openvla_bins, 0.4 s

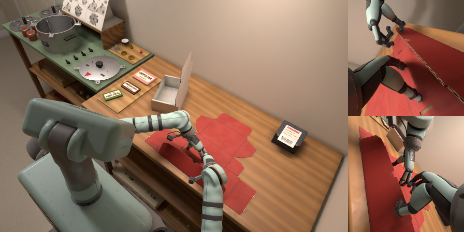R 137 220 1081, 2 51 86, 6 -86 51, 26, tips 16 13 90, 13 66 91, 5 37 62. L 102 174 1179, 4 60 80, -79 -47 39, 79, tips 12 6 104, 18 -85 105, 4 -85 105. Base. Camera 1005, 4 -67 -75

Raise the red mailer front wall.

107 134 91 134 128 127 83 129 128 129 128 128 128 128 128 128 126 127 124 129 126 130 255 128 128 128 128 128 128 128 128 128 128 128 128
